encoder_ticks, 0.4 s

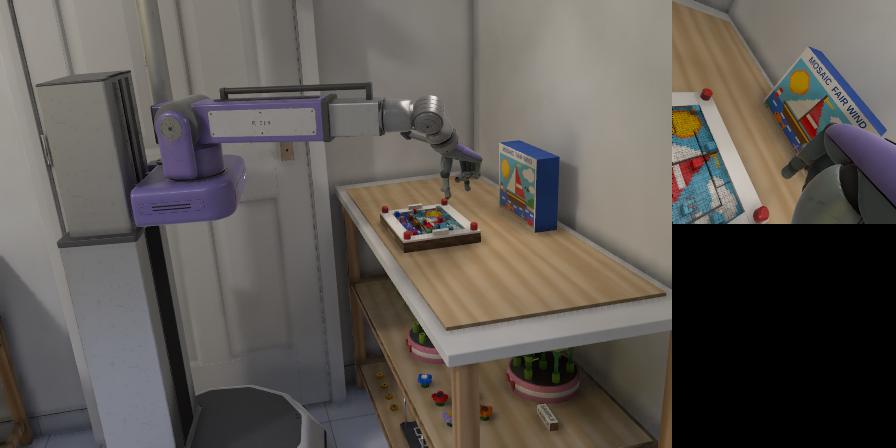R joints 14 89 95 31 -68 -59, 687 -63 145, 1 0 -100, 79 62 1, 34, tips 15 10 122, 15 82 123, 7 36 87, -8 32 78, -18 32 70. Torso joints 653. Base. Camera 384 -1516 582, 0 95 -33, 100 -3 -8
2213,3063,95,2404,1280,1372,34,15,10,122,15,82,123,7,36,87,-8,32,78,-18,32,70,653,0,0,2048

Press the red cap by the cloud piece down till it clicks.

2232,3116,59,2400,1221,1385,32,15,12,122,15,82,123,6,36,87,-8,32,77,-18,32,71,653,0,0,2048
